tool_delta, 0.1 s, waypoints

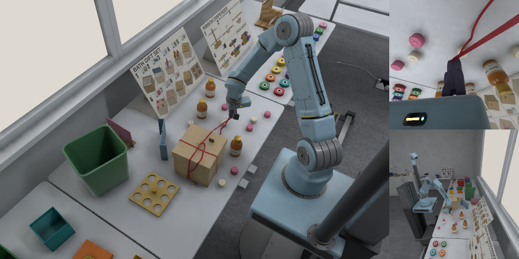R 175 993 939, 0 100 0, -97 -1 -24, 0. Base. Camera 1093, 0 76 65, 100 -1 0

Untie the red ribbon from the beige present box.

R470455546501499496501
